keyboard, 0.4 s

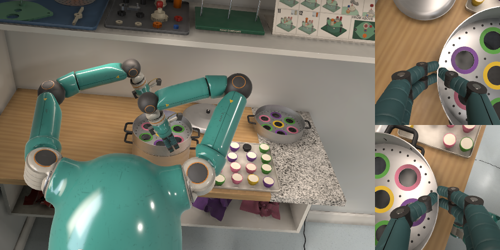R 37 946 1093, 40 90 16, 38 0 -93, 0, tips 0 -7 145, 12 6 146, -12 7 147. L -47 950 1310, 39 91 15, 36 0 -93, 0, tips 0 8 145, 12 -5 146, -12 -5 146. Base. Camera 1097, 6 61 79, 100 -10 0

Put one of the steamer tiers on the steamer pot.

R> f3 L> f4
